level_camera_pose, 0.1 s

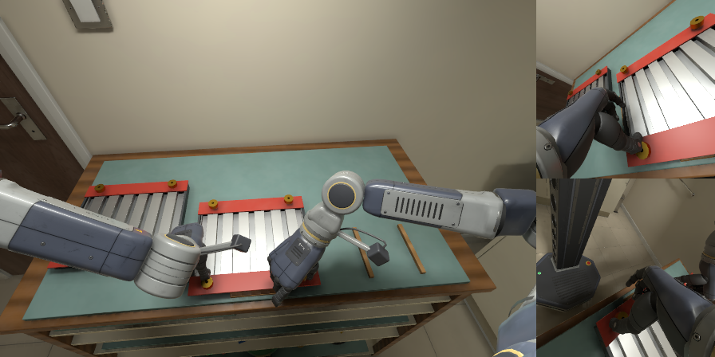R 51 543 206, 1 100 1, -77 1 -63, 48, tips 18 3 123, 15 89 124, 6 43 75, -10 40 66, -21 39 59. L -150 539 269, 0 100 -1, 27 -1 -96, 39, tips 25 -12 120, 15 -89 124, 7 -44 74, -10 -40 66, -21 -39 60. Base. Camera 1454, 0 72 69, 100 0 0
R513636301501600501423501437048t500500500i500500500m500500500r500500500l500500500 L462635317500600499527499404039t500500500i500500500m500500500r500500500l500500500 B500500500

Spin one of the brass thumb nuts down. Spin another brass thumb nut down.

R509635299500600500423500436037t496512498 L462636317499600499526499403058t493519499r499500500l500500499
